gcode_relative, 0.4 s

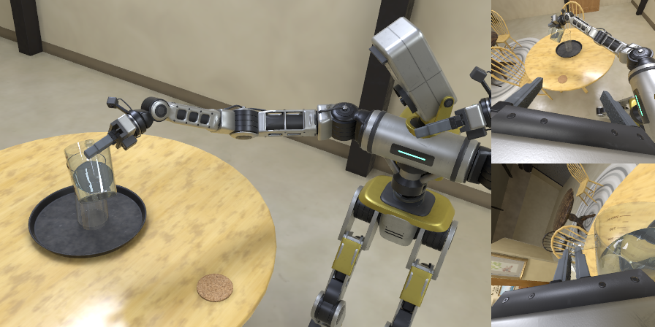R 617 -684 1111, 91 -27 -30, -41 -56 -72, 10. L 319 43 1299, 15 -82 -55, -94 4 -33, 110. Camera 1405 176 1852, -74 -39 -55, -51 86 7

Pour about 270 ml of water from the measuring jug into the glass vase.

T1 G91 G1 X-4.0 Y-5.1 Z5.3 A2.8 B-2.0 C0.1 S0.0
